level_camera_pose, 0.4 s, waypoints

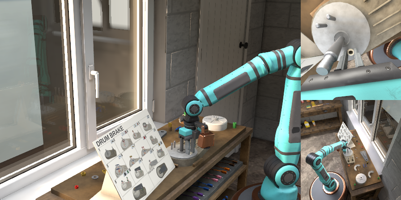R 193 781 1636, 0 100 -1, 80 0 60, 19. Base. Camera 1564, 0 31 95, 100 -1 0
R548695659500600499580500560019 B500500500

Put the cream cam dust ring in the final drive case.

R548695659500600499580500560030
